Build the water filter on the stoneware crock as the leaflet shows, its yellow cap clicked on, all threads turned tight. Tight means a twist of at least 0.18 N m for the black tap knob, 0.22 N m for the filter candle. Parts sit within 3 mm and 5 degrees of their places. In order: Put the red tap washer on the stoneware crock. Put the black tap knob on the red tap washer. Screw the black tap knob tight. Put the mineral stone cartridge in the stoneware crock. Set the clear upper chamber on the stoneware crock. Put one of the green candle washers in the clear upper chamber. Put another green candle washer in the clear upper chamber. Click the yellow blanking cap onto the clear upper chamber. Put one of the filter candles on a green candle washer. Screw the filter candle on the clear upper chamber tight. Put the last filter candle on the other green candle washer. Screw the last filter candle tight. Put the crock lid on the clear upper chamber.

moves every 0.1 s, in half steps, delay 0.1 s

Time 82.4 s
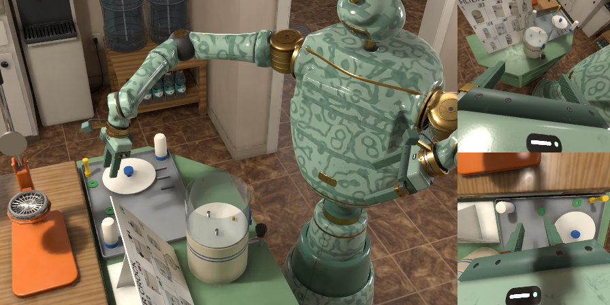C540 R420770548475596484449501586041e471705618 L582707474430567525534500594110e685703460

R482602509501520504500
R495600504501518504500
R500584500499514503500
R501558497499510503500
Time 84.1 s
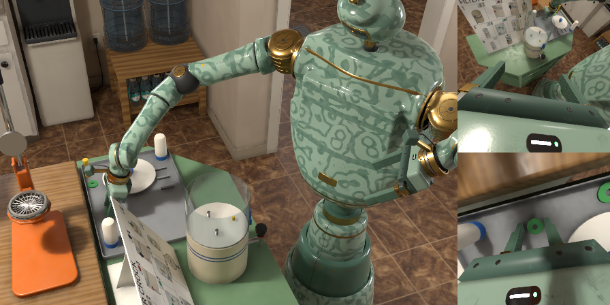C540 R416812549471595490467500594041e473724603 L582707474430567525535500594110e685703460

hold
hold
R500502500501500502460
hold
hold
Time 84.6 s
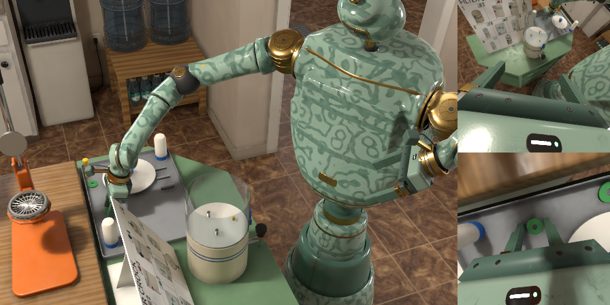C540 R416812549471595489467500594032e473724603 L582707474430567525535500594110e685703460

hold
hold
hold
R499480503
R501454502500498500500
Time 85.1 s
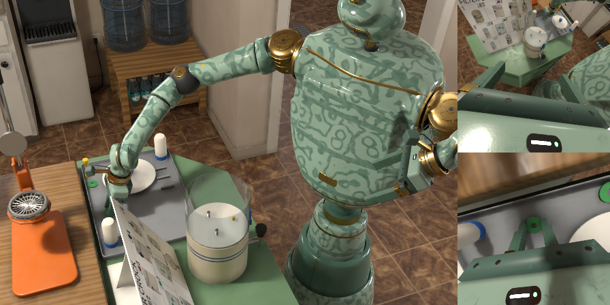C540 R416812549471595490467500594030e473724603 L582707474430567525535500594110e685703460

R502426499501490497500e490456530
R504406499502484495500e490448531
R507398495502480495500
R512398487502478495500
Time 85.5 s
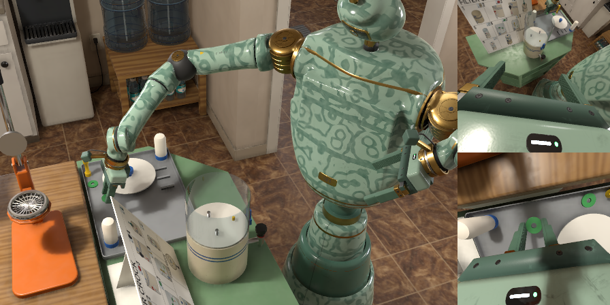C540 R416795549473595488459500591030e471716609 L582707474430567526535500594110e685703460

R527406475502478495500
R541412461501476497500
R551424449501476497500
R559434441500478496500
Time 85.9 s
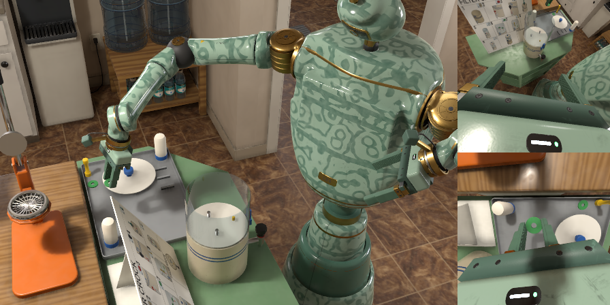C540 R422774543476596485443499582030e470708614 L582707474430567526535500594110e685703460

R565442435500478496500
R567448434501478497500e493476471
R570450437501478497500e494478468
R574448440501478497500
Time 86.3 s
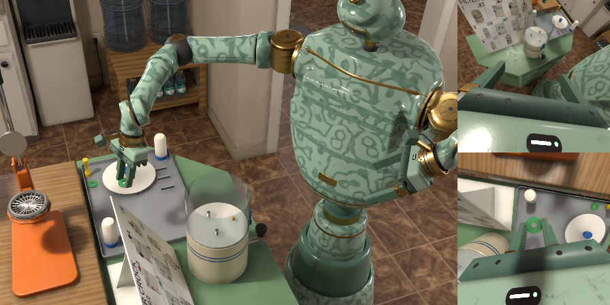C540 R437762529480596482430499572030e469703610 L582707474430567526535500594110e685703460

R578450445501478497500
R580452451499480498500
R584452456499480498500
R587452459499478498500
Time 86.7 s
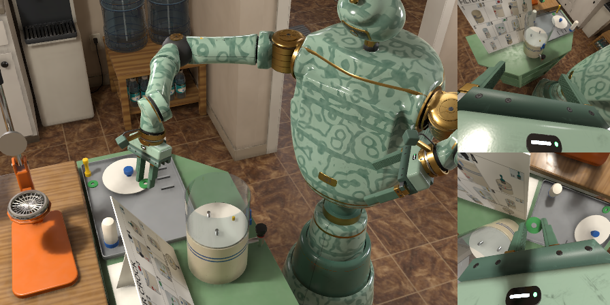C540 R454751518484597479420500560030e468700603 L582707474430567526535500594110e685703460

R589456464499478498500
R591458468499480498500
R591456470499480498500e503470467
R594460471499478498500
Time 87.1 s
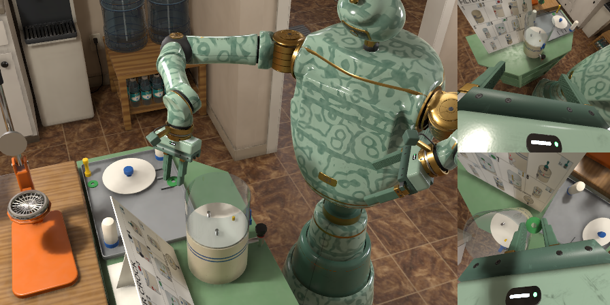C540 R474741511488596476411500546030e468695596 L582707474430567526535500594110e685703460

R596476470497474499500
R594496471496470501500
R577536477496468501500
R552574485497468499500
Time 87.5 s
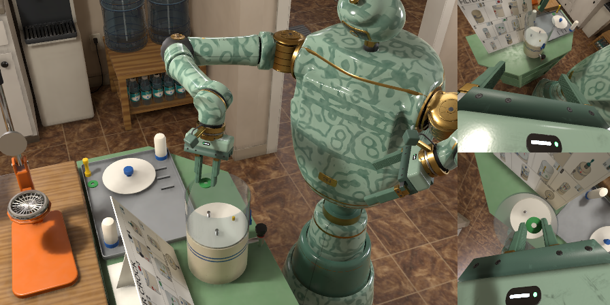C540 R495738504493596473403500526030e470692587 L582707474430567525535500594110e685703460

R527596492497472499500
R510598498496478501500
R501582502496484501500
R499558503496488501500
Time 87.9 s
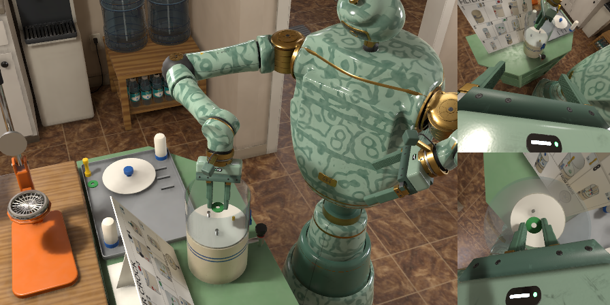C540 R501758503499596470400501506030e470704585 L582707474430567525535500594110e685703460

R499530503
hold
hold
R500500500
R499502498
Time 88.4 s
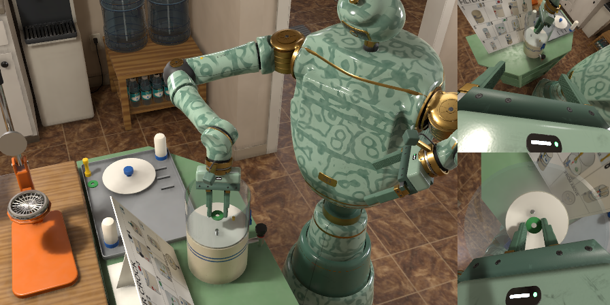C540 R500764503499595469400500503030e470710586 L582707474430567525535500594110e685703460

R499510481503500501500
R500518466506500500500
R501522470
R500522483503500501500
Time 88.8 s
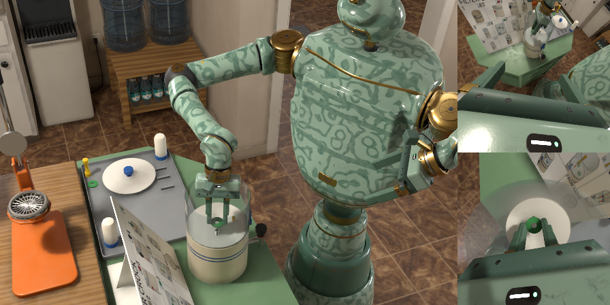C540 R500767498500596472400501503030e472711581 L582707474430567525534500594110e685703460

R500512494
R500502500
hold
hold
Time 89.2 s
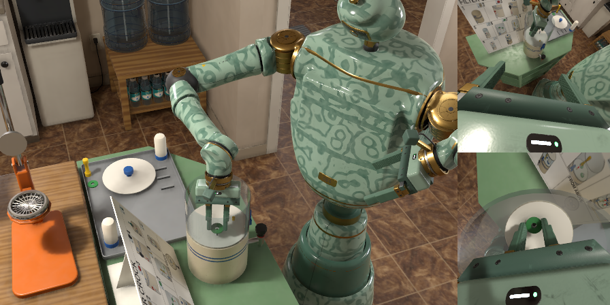C540 R500769496499596473400500503030e473712579 L582707474430567525535500594110e685703460

R500500500
R500504500
R500508500
R500510500
R501510502
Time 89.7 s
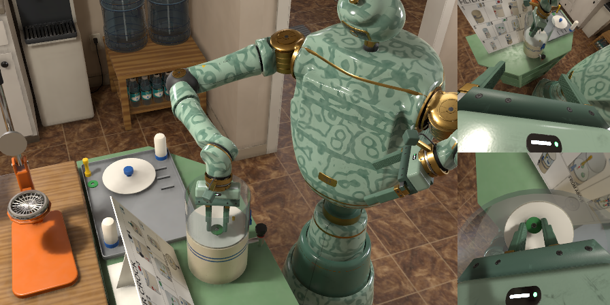C540 R500771496499596473400500503030e473713579 L582707474430567525535500594110e685703460

R501510502
R501510502
R500510500
R500510500
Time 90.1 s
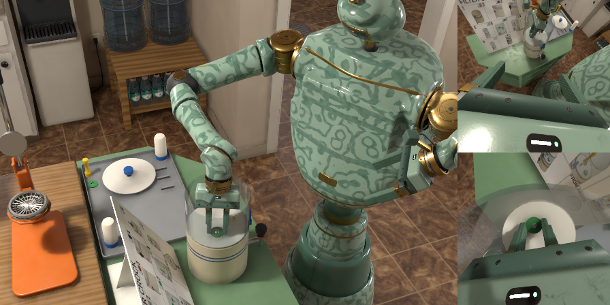C540 R500773496499596473400500503030e473714579 L582707474430567525535500594110e685703460

R500510500
R501508502
R501500502
hold
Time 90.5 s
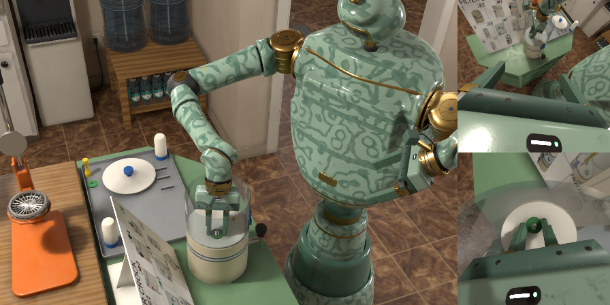C540 R500774496499596472400500503030e473715579 L582707474430567525535500594110e685703460

hold
hold
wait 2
R500500500500500500512
hold
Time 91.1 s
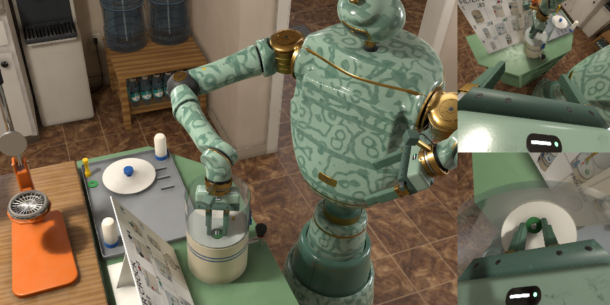C540 R500774496499596472400500503030e473715579 L582707474430567525535500594110e685703460

hold
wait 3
R501476504
R501450508
R500422506500508500500
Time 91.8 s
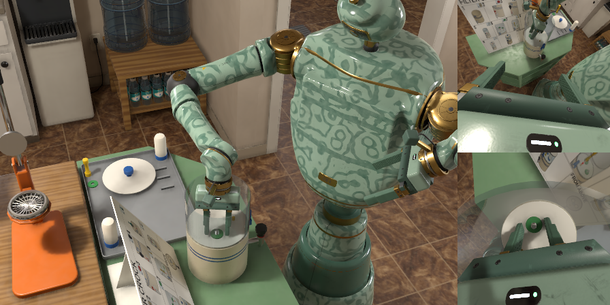C540 R500772496499596472400500503042e473714579 L582707474430567526535500594110e685703460

R500404504500514500500
R499394503501516502500
R496392501503520501500
R483396506503524501500
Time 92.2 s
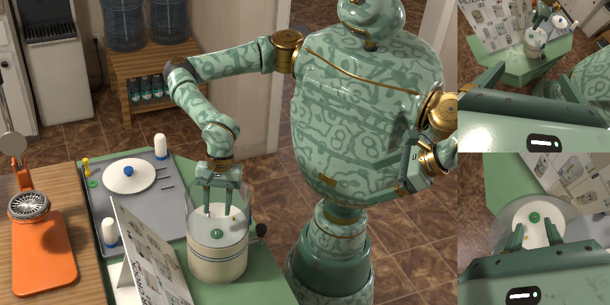C540 R500753498496596472401499511042e471702579 L582707474430567526535500594110e685703460

R463408514501528504500
R433446527500530504500
R411488536500528504500
R401522539501524502500
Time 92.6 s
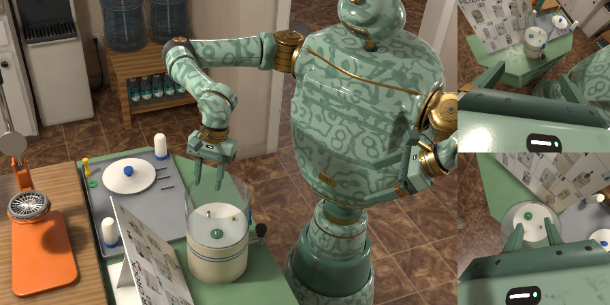C540 R491735501488596474405497531042e471690582 L582707474430567526535500594110e685703460

R404540540501522502500
R410544538500520504500
R410546538498518505500
R410546538498518505500
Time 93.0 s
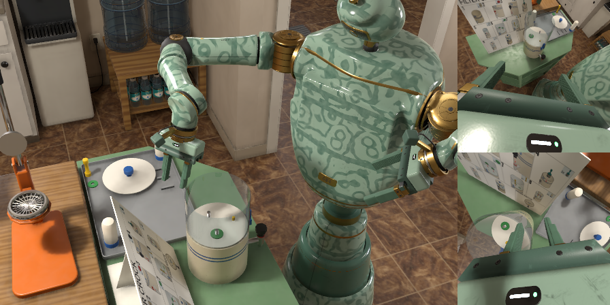C540 R470742509482596477412495547042e469695594 L582707474430567526535500594110e685703460

R408546539498520505500e500518539
R410546538497520503500
R412546538497518503500
R413548541498518505500
